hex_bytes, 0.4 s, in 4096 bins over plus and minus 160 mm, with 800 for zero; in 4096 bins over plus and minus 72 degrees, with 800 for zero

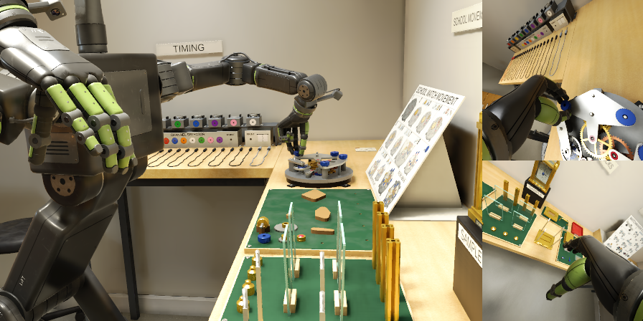R -178 90 472, 0 100 0, 93 0 -36, 96, tips 15 -12 123, 21 106 124, 4 106 125, -13 107 122, -28 104 102. L 160 276 1362, 0 100 0, 44 0 -90, 19, tips 15 -29 125, 24 -62 126, 7 -63 126, -10 -40 66, -22 -39 59. Base. Camera 344, -1 21 98, 100 5 0

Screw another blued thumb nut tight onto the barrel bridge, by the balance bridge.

7FB7FD801800800800000800800800800800800800800800800800800800800800804801805803802CBCFC78057727D57F48427EF7F38367EE8018047D080A7F37D9800800800
